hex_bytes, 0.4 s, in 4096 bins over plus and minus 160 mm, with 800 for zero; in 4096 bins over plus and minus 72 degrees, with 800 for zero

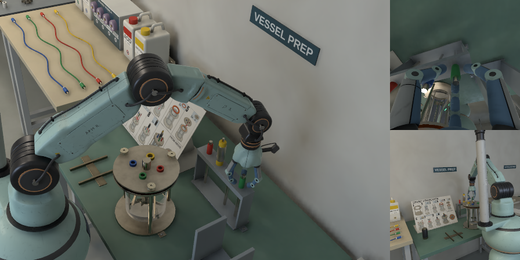R 240 1056 1020, 0 100 -1, -23 -1 -97, 39, tips 0 -27 146, 24 14 147, -23 14 147. Base. Camera 2036, 5 65 76, 100 -8 0

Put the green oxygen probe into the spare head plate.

7FF801806800800800CBD80083180D7BB7E18008387D3801800800800
